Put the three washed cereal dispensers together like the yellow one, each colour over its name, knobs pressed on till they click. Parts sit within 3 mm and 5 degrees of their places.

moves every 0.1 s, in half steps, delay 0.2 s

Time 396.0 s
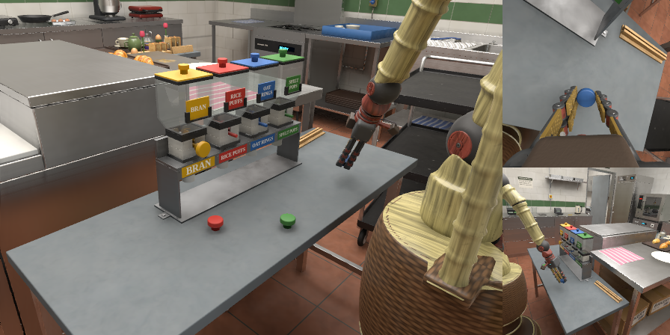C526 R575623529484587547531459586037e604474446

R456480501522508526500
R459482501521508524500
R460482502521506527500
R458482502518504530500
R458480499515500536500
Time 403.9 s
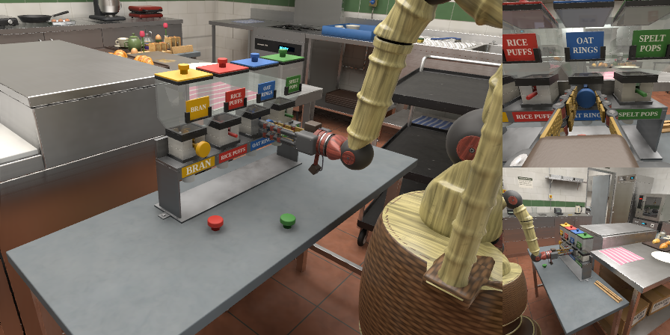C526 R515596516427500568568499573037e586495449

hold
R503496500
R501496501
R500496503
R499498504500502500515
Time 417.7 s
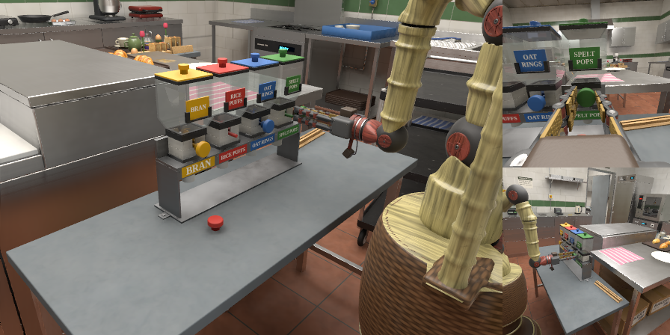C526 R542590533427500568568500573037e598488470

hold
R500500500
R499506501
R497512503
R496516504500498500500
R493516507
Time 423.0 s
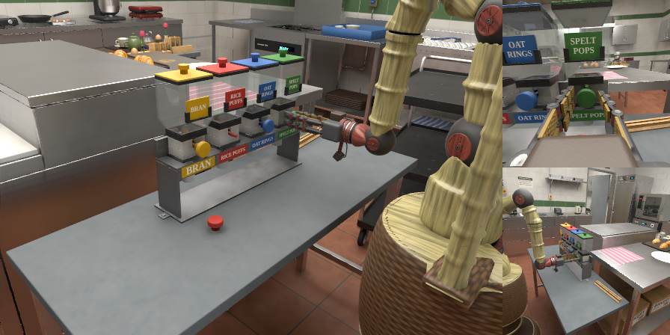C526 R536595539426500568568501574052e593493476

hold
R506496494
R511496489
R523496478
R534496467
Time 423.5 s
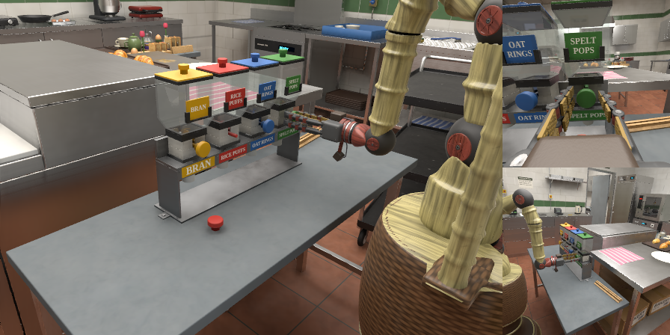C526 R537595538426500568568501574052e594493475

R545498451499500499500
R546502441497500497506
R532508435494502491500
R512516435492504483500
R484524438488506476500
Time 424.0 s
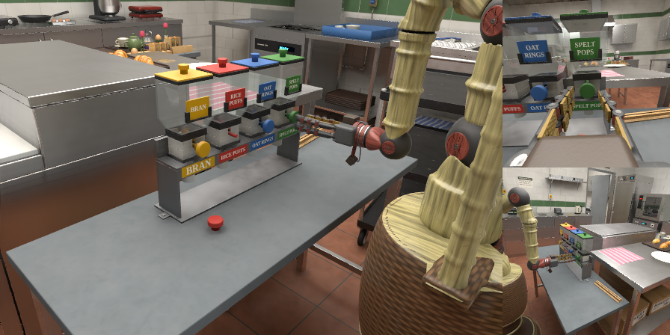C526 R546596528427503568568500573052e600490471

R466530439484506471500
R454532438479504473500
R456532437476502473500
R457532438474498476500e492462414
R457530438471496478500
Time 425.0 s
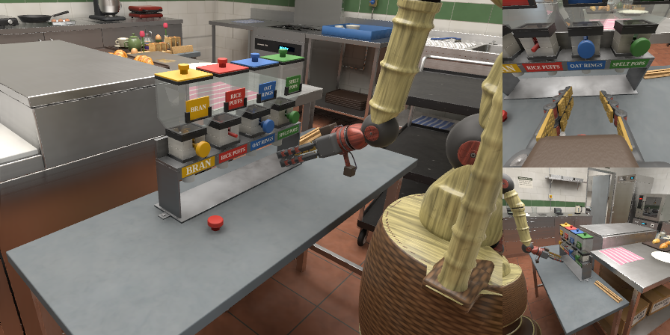C526 R528612497439555557568501573058e590473440

R444516445465492481500
R441514448466492480500
R441514451469494477500
R443514450472496477500
R444512451475496477500
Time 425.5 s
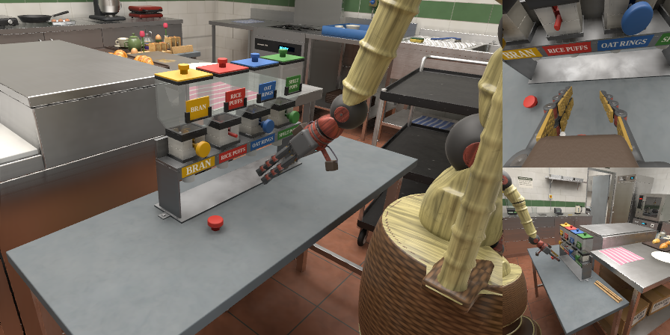C526 R513617483447578534565511575058e587469437

R460506464483498483500e455500508
R475502480489498489500
R485498487494498494500
R486496488494498494500
R486496488496500496500
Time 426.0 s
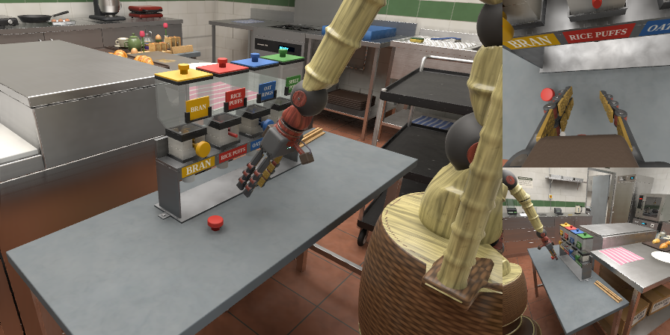C526 R503621474460590520565513575058e578469438

R485502487494500494500
R489506483494500494500
R489502483494500494500
R487500487496500493500
R472504477492500483500
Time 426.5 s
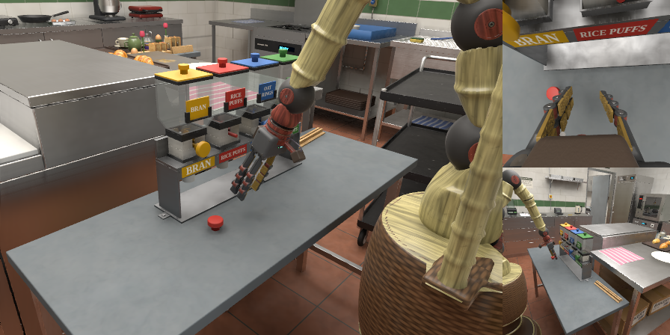C526 R499622471464592515565513574058e571467440

R454510461489500474500
R441512451486500469500
R443514447486500469500
R448510452488500470500
R457508458490500476500
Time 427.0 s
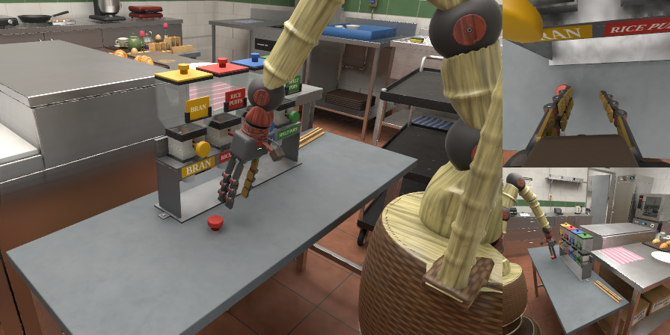C526 R489624462483598507567507574058e557473439

R469504471492500483500
R482502481496500490500
hold
R499496496
hold
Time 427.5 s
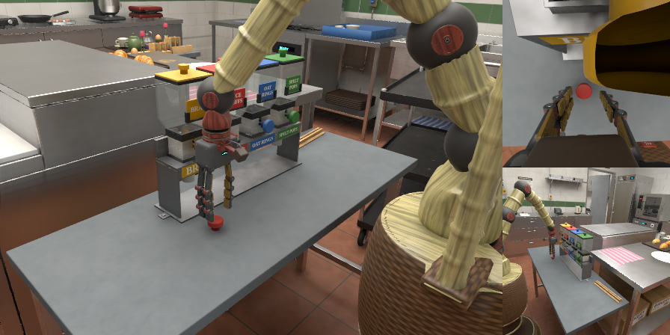C526 R480627454500600501568499573058e547479438

hold
hold
R503498500499500499500
hold
hold
hold
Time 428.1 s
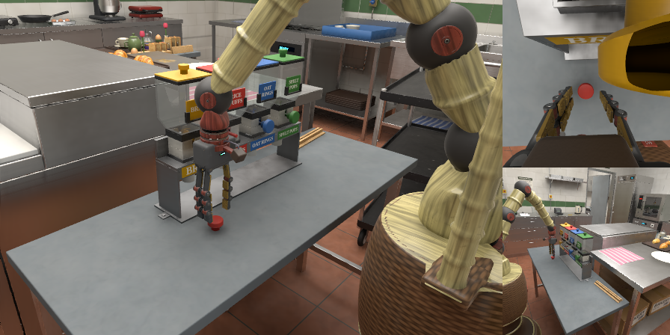C526 R480627454501600500568499573058e547479438

hold
hold
hold
R504496501
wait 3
R501502501
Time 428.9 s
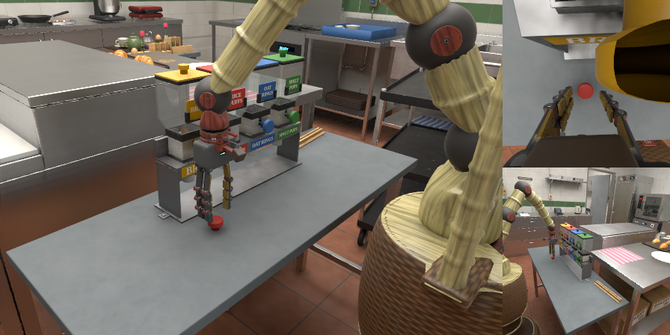C526 R480627454501600500568499573058e547479438

R500508500500500503500
R499516501
R499522501
R501528501
R503528500
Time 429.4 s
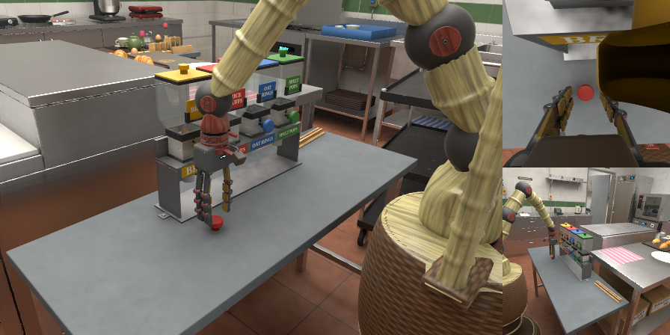C526 R479630454500600500568500573058e545481439

R503520500
R500510500
R500502500
hold
R503496500
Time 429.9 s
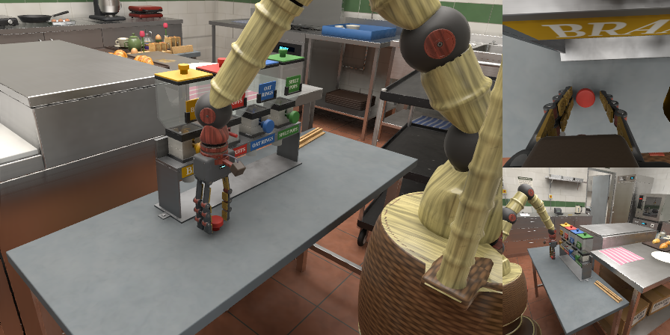C526 R479635454500600500568500573058e542484439

R503496500500500500473
hold
hold
hold
hold
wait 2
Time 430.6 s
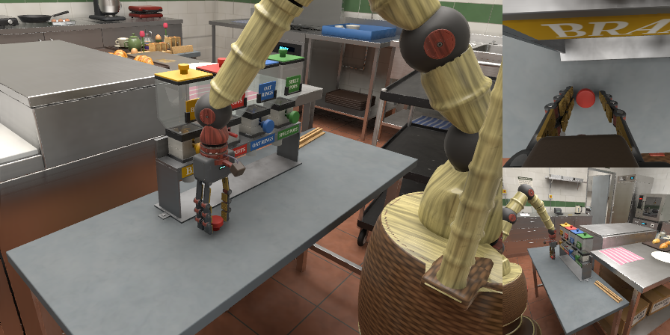C526 R479636454500600500568500573049e542484439

hold
hold
R503496500500500500492
hold
hold
hold
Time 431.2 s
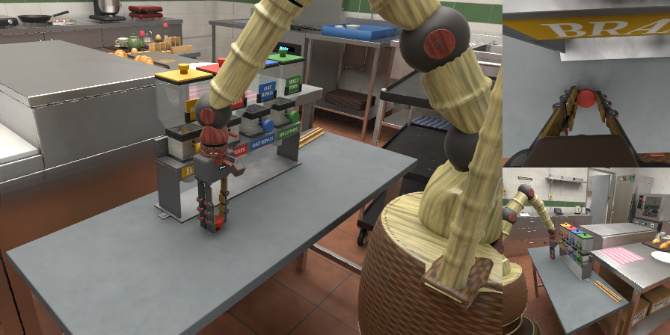C526 R479635455500600500568500573038e542484439

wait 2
R503490500500500503500
R503484500
R503476500501500507500
R503476500503500511500
R506478500505500520500
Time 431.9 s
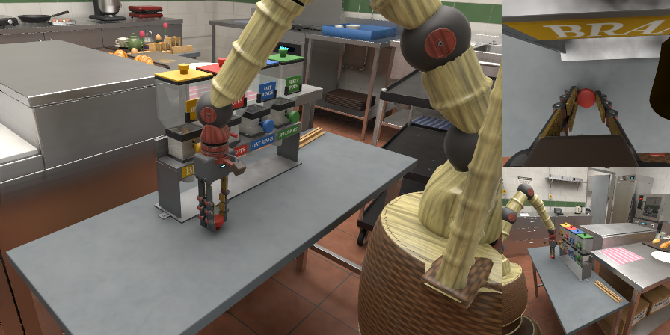C526 R479634455499600500568501573037e544482439

R506482503508500526500
R507488502509500530500
R507492502508500531500
R506492503508500531500
R506492503507500533500
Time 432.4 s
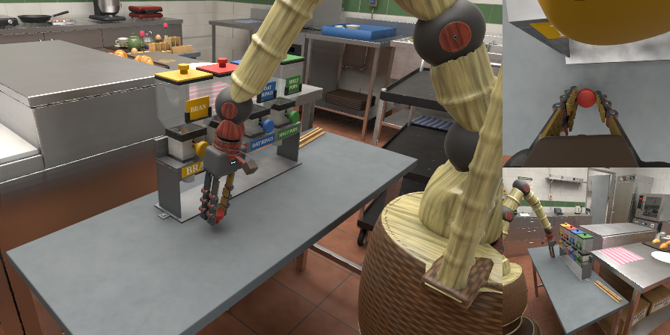C526 R480630455479598506567510574037e553476437

R506490500508500534500
R508492503509500533500
R507490504509500533500
R507492504509500533500
R507488504509500533500
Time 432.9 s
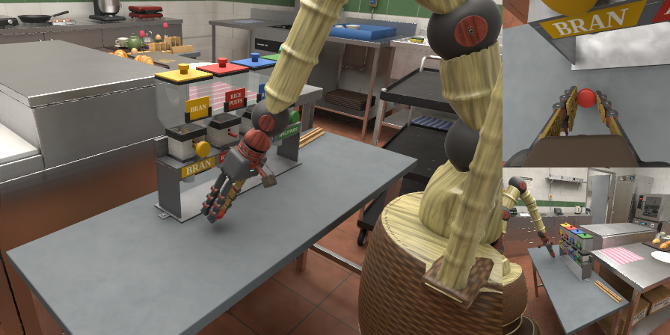C526 R481629455453587513562523575037e557474436

R510486507511500531500
R515476513515502530500
R521466519519504529500
R526454527526508527500
R531448534532510525500
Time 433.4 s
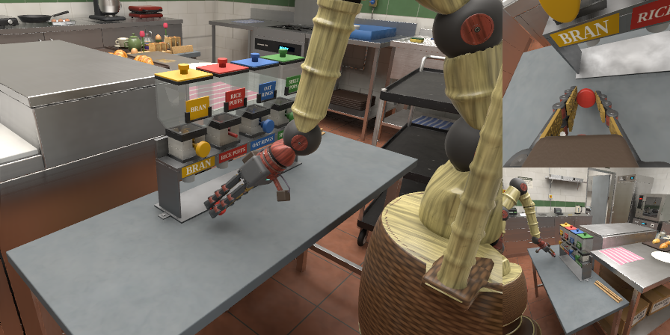C526 R483625458431569521555531577037e556476437

R535444539535512522500
R535442542536514520500
R535442542536514520500
R535442542536514520500
R530442543536514518500
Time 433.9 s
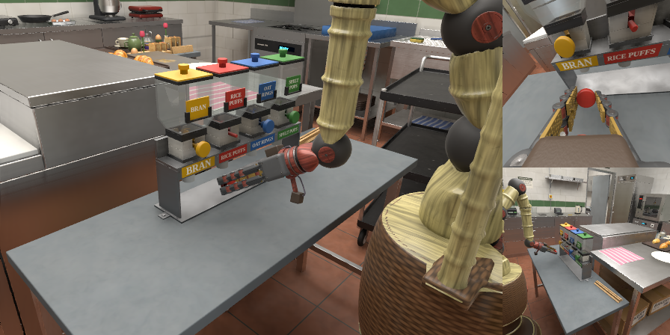C526 R491613466422546543557521580037e556478434

R526442547536516518500
R520442553536516518500
R516444557534514518500
R512448555529512516500
R508454548525510515500
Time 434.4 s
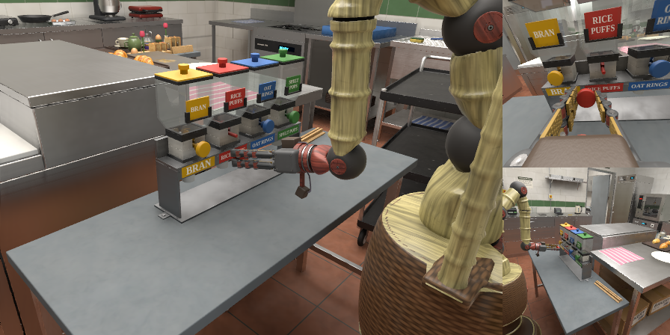C526 R498599478424518562564506577037e551483435

R506466535518506513500
R504478521511502509500
R503488511
Re560506484
Re560506481
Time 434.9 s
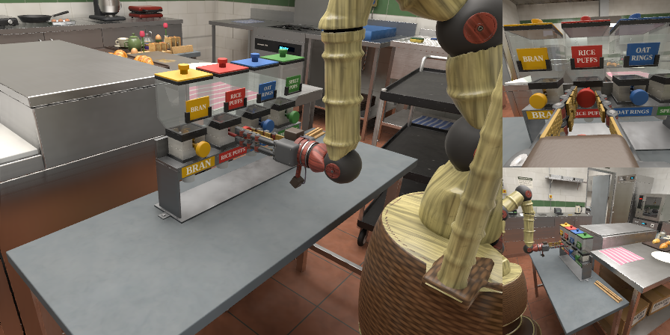C526 R499590487426500568568500574037e549486441

Re560506481
Re560506481
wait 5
R503500500
R501504501e496510501
R500510506
R498514507
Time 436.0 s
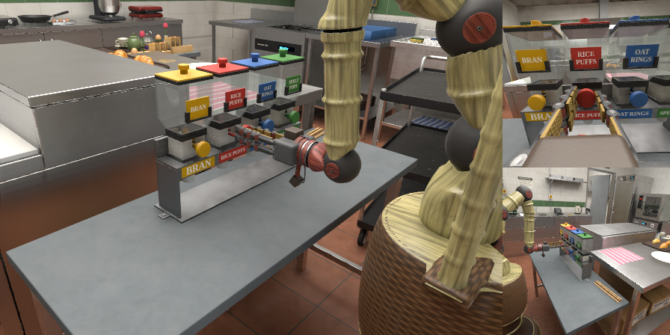C526 R499591487426500568568500574037e549487441

R498516507501500501500
R496514507
R494510508
R494504508
R493500510
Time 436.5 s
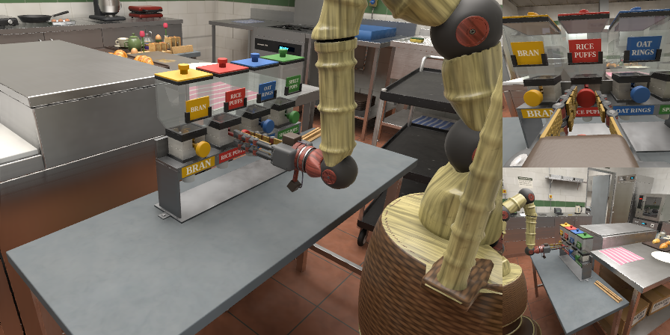C526 R498595489426499568568500574037e545492444

R493496510
R493496510
R493496510
R494498508
Re509500497
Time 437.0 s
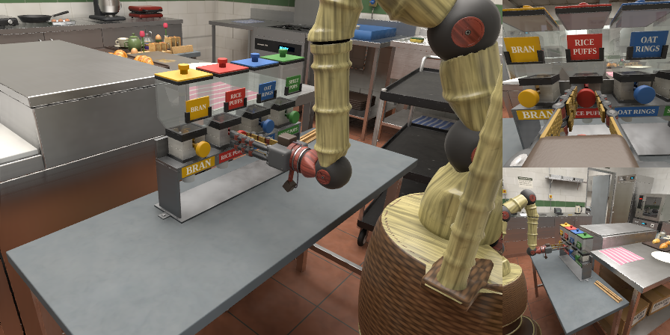C526 R495595492426499568568500574037e545492445

R501496501
hold
hold
hold
hold
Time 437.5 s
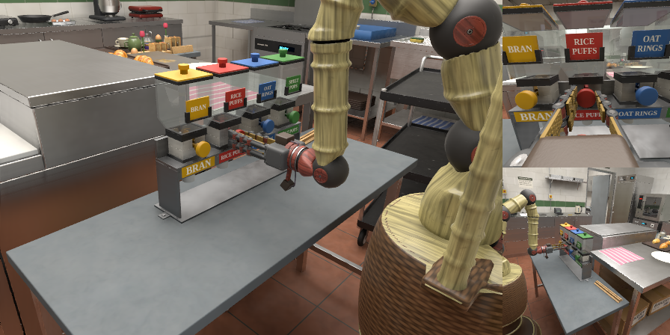C526 R494595493426499568568500574037e546492446

R500498500
R497498503
R496496507
R493496510
R489496511500500500500
R484496515
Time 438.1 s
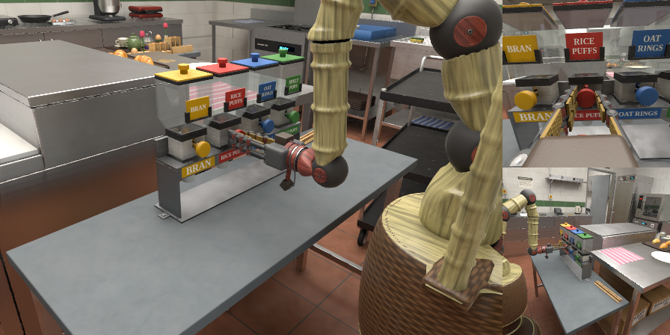C526 R494595493427499568568500573037e546492446

R483496517
R481496518
hold
hold
hold
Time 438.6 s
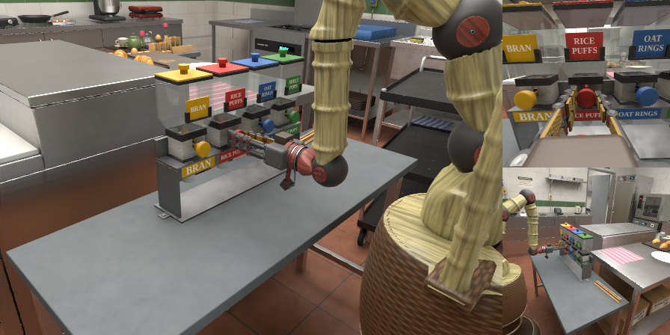C526 R494596493427500568568499573038e546492446

hold
R486496514
R487496513
R491496508
R496496504
R503496500
R506496497
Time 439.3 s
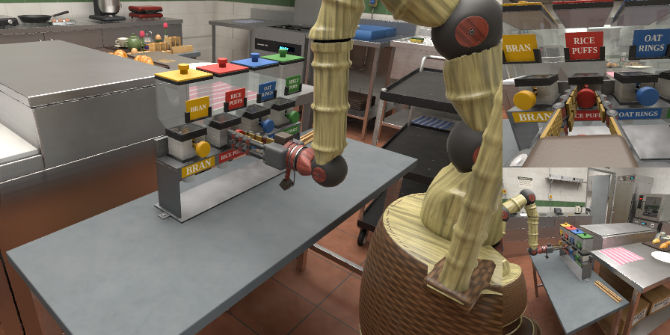C526 R494596493427500568568499573037e545492446

R509496494
R510496493
hold
hold
hold
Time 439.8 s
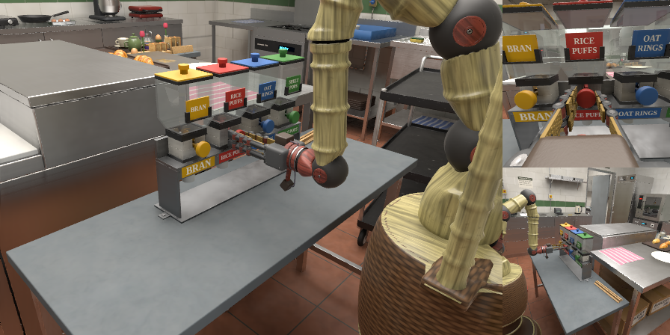C526 R494596492427499568568500573037e546492445

hold
R503496500
R501496501
R500496503
R497496503500500500515
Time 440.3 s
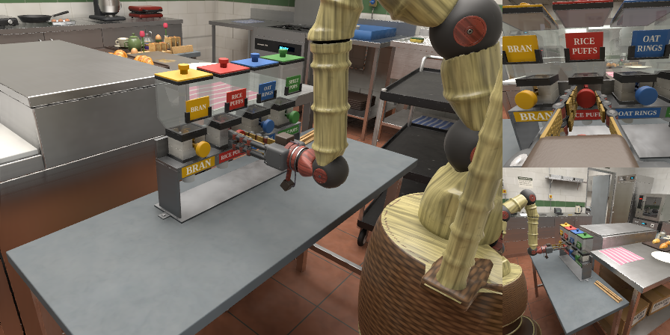C526 R494595493427499568568500573037e546492445

hold
hold
hold
hold
hold
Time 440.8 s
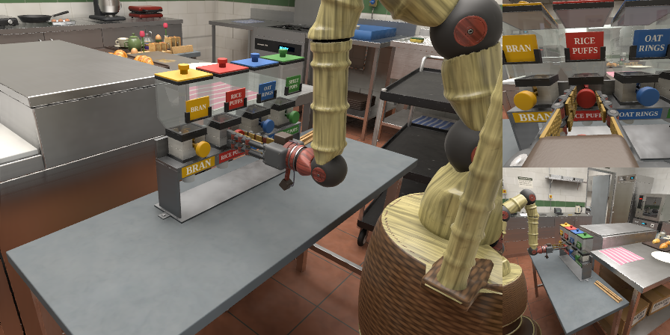C526 R494595493427500568568500573046e546492445

hold
hold
R506498497
R513496493
R521496485
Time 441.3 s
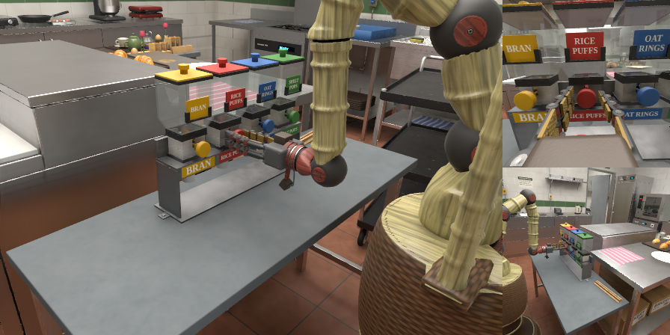C526 R494595493427500568568500573052e546492445

R527492476
R537486467
R543478461
R546474461
R542472465
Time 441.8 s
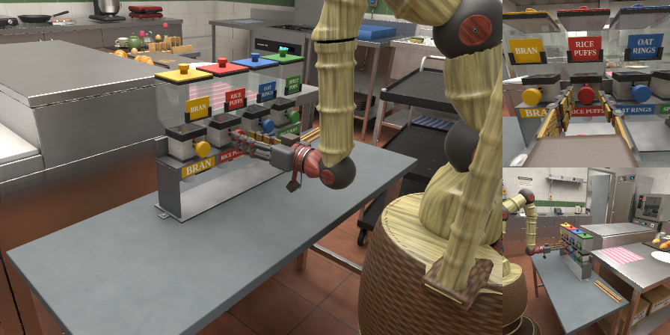C526 R500594487427500568568500573052e548490440

R532478475
R520484483
R510490493
Re555498483
Re551502487
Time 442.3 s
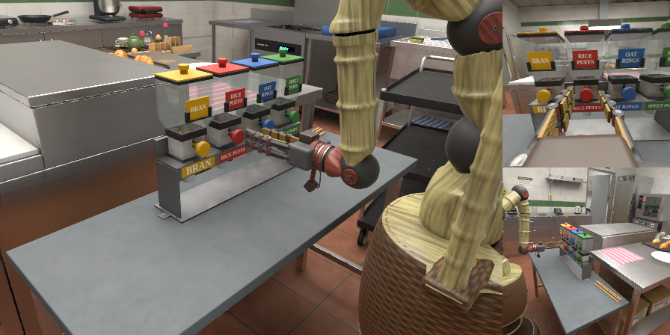C526 R507589480427500568568500573052e552486435

R503498500
hold
hold
hold
hold
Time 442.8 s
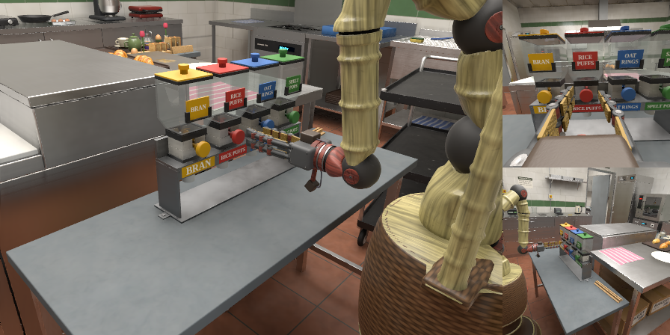C526 R508589480427500568568500573052e553486434

hold
hold
hold
hold
hold
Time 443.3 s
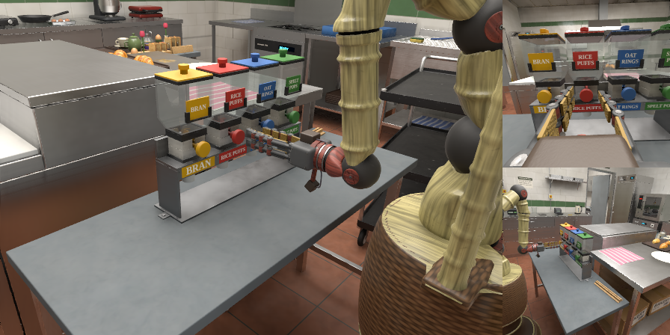C526 R507589480427500568568500573052e553486434

hold
hold
hold
hold
hold
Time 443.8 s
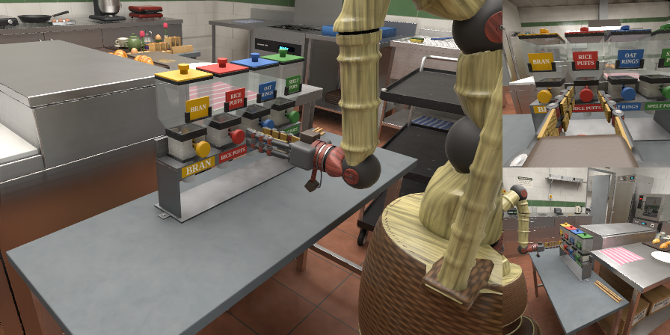C526 R507589480427500568568500573052e553486434

done
